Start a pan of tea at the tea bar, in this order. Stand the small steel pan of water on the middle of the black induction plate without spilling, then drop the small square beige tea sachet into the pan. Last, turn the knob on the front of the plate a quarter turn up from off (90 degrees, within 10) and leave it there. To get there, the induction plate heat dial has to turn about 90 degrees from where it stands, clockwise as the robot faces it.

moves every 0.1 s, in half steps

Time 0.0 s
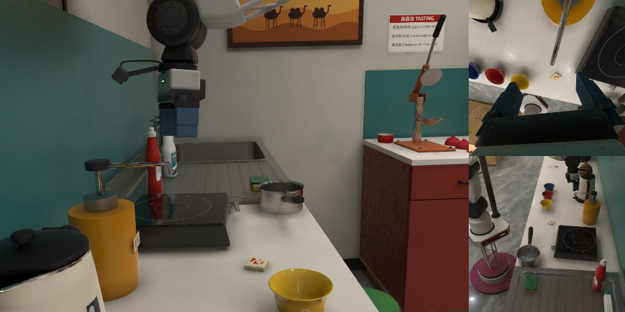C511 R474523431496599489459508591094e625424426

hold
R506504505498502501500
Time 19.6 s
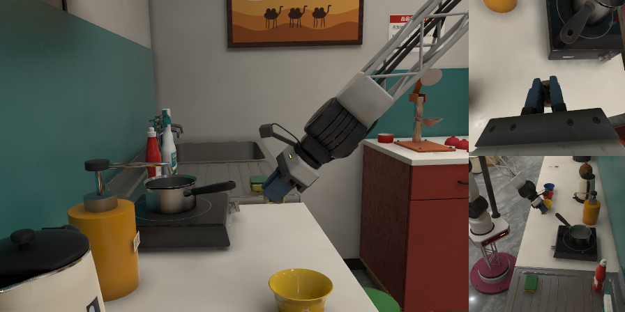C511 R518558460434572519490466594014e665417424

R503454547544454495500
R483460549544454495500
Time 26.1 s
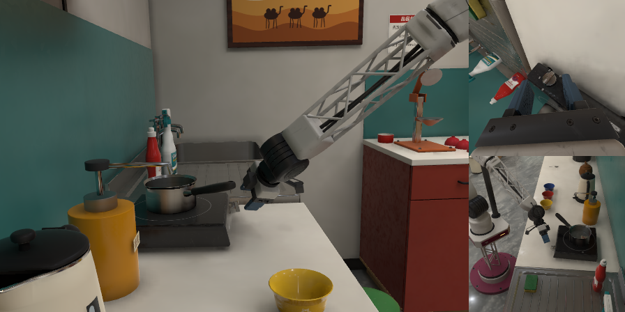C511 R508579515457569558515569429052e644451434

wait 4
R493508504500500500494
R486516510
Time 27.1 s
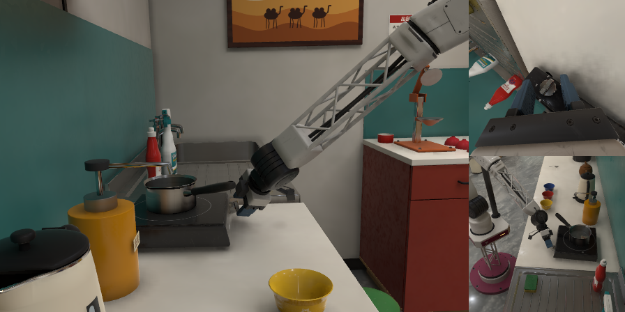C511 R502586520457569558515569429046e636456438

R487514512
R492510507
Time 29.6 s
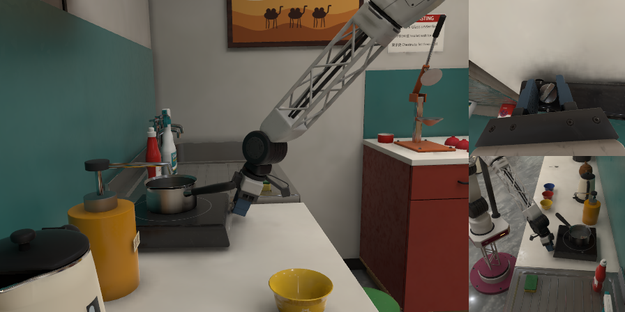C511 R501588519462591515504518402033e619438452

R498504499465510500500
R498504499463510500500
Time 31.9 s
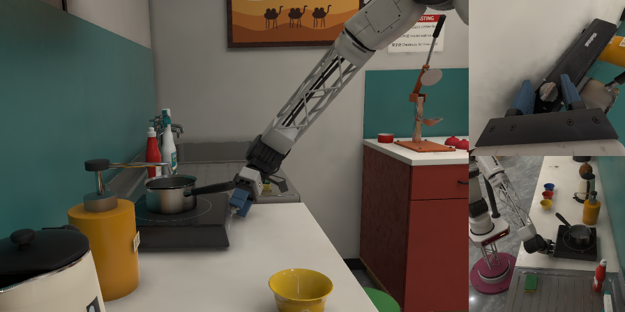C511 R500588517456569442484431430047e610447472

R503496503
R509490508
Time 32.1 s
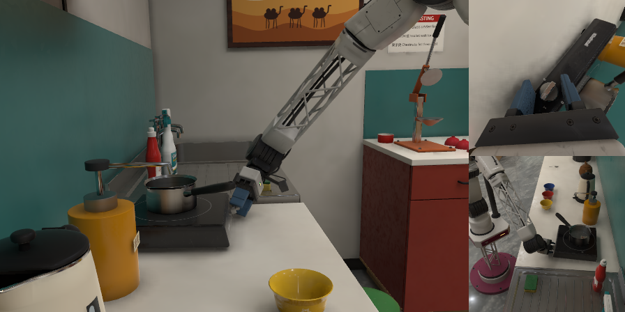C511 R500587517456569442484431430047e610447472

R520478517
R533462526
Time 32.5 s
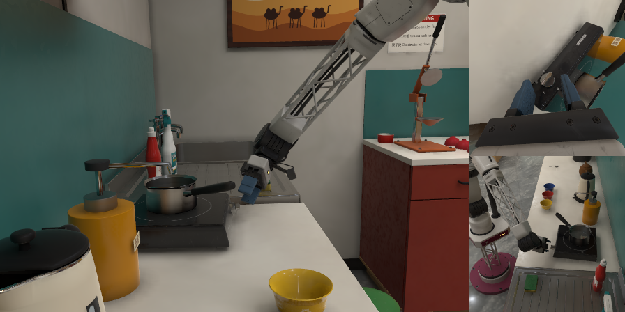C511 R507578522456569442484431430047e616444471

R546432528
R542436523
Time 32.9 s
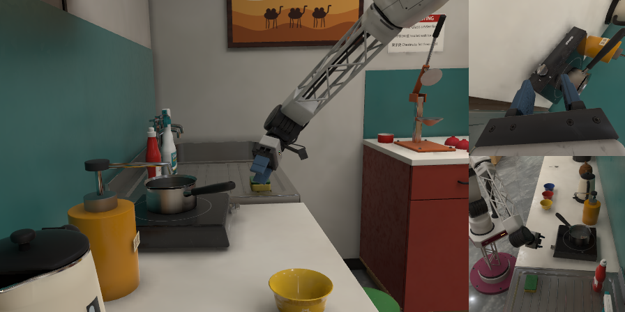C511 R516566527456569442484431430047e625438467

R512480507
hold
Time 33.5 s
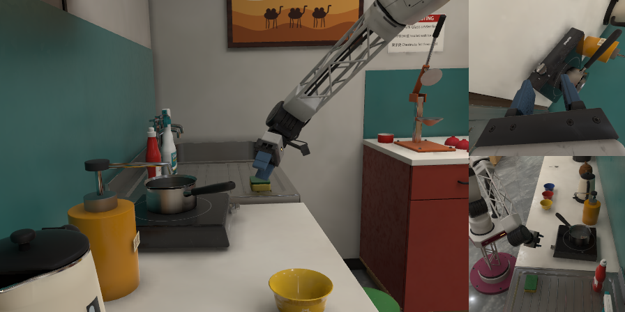C511 R517564527456569442484431430047e627437466

hold
hold
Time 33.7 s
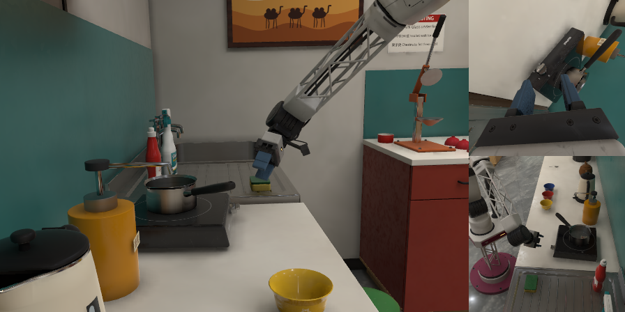C511 R517564527456569442484431430047e627437466

hold
hold
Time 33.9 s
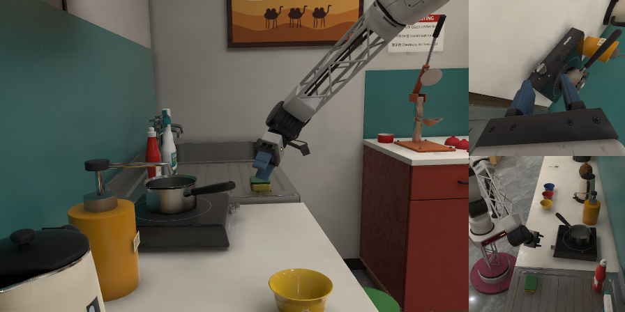C511 R517564527456569442484431430047e627437466

done
